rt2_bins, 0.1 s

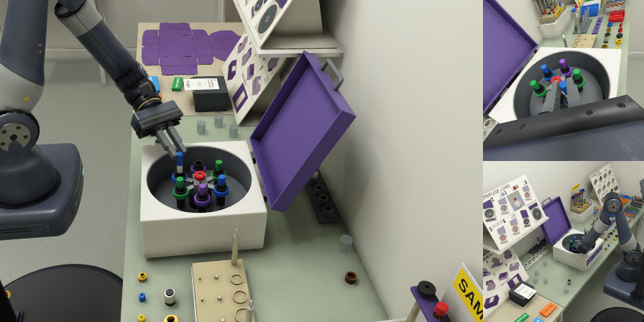R 421 -26 172, 45 -76 -46, -86 -51 0, 15. Base. Camera 400 -862 792, 16 78 -61, 99 -16 6

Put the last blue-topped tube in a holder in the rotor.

0 128 128 122 128 128 128 233 128 128 128
